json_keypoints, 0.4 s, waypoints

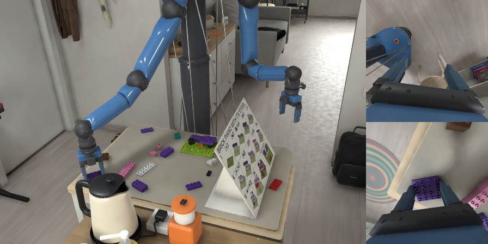R 261 -752 22, 0 0 -100, 13 99 0, 63. L 420 213 71, 0 0 -100, 100 -6 0, 94. Base. Camera 1527 -988 938, -77 41 -49, 50 86 -6
{"right": {"points": [261.0, -751.8, 142.5, 255.1, -792.7, 22.5, 266.0, -710.7, 22.5]}, "left": {"points": [419.9, 212.8, 191.5, 477.2, 209.9, 71.7, 363.4, 216.2, 71.3]}, "base": [0.0, 0.0, 0.000]}

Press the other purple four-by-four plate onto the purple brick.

{"right": {"points": [262.5, -736.3, 167.2, 258.3, -772.5, 47.2, 265.8, -700.0, 47.2]}, "left": {"points": [419.9, 212.9, 191.4, 477.2, 210.0, 71.6, 363.3, 216.3, 71.3]}, "base": [0.0, 0.1, 0.000]}
